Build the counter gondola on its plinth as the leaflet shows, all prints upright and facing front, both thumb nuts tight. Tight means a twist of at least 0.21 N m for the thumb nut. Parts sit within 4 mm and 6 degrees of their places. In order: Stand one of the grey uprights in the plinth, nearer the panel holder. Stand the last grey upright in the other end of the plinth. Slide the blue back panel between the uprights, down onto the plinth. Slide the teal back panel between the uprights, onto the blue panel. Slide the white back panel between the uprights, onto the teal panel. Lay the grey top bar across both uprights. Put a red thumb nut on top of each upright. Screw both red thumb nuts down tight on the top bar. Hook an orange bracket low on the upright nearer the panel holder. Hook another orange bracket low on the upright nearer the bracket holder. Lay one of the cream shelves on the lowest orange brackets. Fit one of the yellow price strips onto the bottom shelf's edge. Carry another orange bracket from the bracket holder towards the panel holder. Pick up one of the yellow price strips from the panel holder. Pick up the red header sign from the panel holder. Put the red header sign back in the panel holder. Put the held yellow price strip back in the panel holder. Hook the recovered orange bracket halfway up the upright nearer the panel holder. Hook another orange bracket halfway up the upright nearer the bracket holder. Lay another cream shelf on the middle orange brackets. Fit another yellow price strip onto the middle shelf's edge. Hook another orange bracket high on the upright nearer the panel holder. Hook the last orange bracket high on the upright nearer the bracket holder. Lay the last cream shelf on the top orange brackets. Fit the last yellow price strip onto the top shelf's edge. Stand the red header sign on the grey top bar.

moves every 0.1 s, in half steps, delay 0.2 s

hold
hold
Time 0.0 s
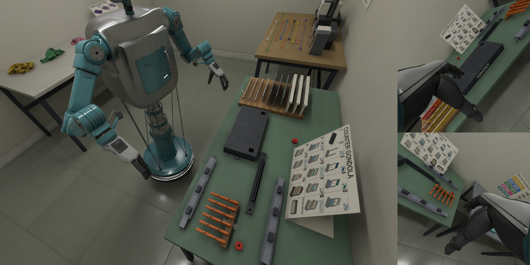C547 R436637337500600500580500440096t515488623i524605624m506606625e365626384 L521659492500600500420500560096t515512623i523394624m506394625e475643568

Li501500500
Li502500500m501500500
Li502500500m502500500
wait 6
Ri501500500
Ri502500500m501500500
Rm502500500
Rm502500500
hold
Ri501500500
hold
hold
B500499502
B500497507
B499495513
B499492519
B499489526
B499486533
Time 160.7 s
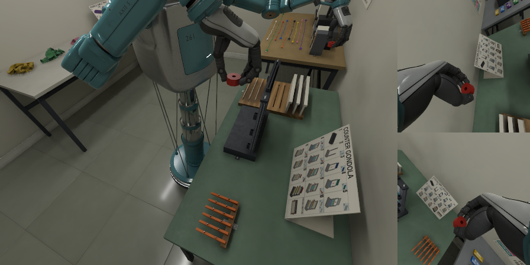C547 R517551341500600500597500475024t515525624i524564626m506564625e435544352 L650589464501600500473500596024t515473625i525433625m507434625e592565527

R500472500e499470504 L500472500e496464499
R500480500e499478502 L500480500e496476499
R500486500e502490501 L500488500e501486498
hold
hold
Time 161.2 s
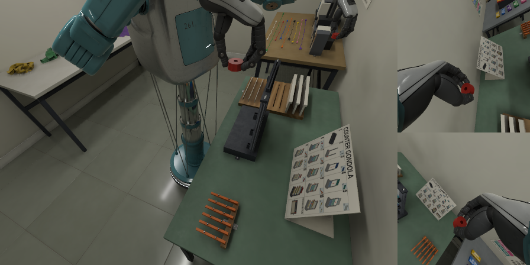C547 R517545341500600499597500475024t515525624i524564626m506564625e435537352 L650582464501600500473500596024t515473625i525433625m507434625e591557526

hold
L500496500
hold
hold
B498500508
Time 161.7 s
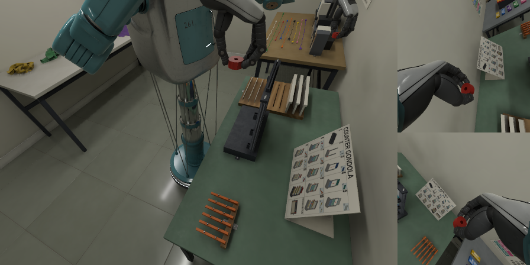C547 R517544341500600499597500475024t515525624i524564626m506564625e435537352 L650582464501600500473500596024t515473625i525433625m507434625e591557526

B495499523
B492498540
B490497553
B488496561
B488495564
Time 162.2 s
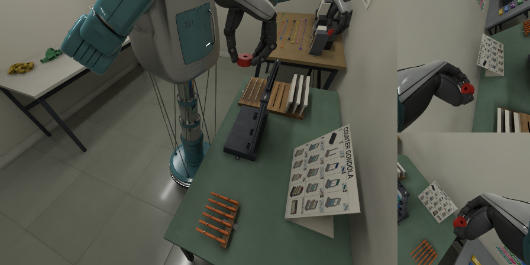C547 R529544348500600500599500486024t515525624i524564626m506564625e446537350 L647582485501600500463500593024t515473625i525433625m507434625e582557540

B489496561
B490497553
B492497542
Rm501496499 B495498527
hold
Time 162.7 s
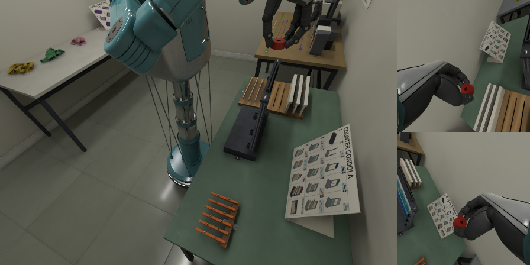C547 R548544364500600499600500506024t515525624i524564626m506564625e468537349 L636582522501600500445500583024t515473625i525433625m507434625e559557564

Lt503487497i498507498
hold
hold
L499500502
hold
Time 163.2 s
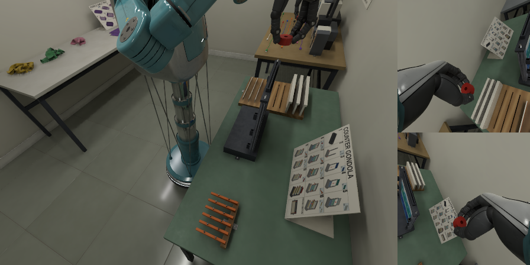C547 R551544366500600500600500509024t514525624i524564626m507565626e470537349 L634582527501600500442500582024t516473625i524433625m507435625e557557566

hold
hold
R501506503498496499500 L496502494498496499500
R501512509499490497500t502513497m500495498 L490502488498492499500t500487497
R504522519498480495500 L481506478494484498500
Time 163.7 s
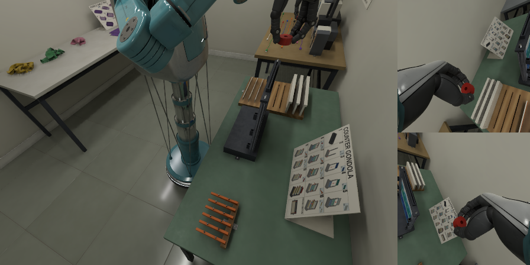C547 R551544366500600499599500510024t514525624i524564626m507565626e470538349 L633582527501600500441501581024t516473625i524433625m507435625e557558566

R506532524494472493500 L472508466493476497500
R506538528492468493500 L463508458491470496500t501486496i499508498
R508540531492464493500 L458506452489466494500t502484496i499509498m499506498
R509542533495464492500 L456506447488466493500t502482495m499507497
R510542536495464492500 L455506444487466495500t502482495i498510497
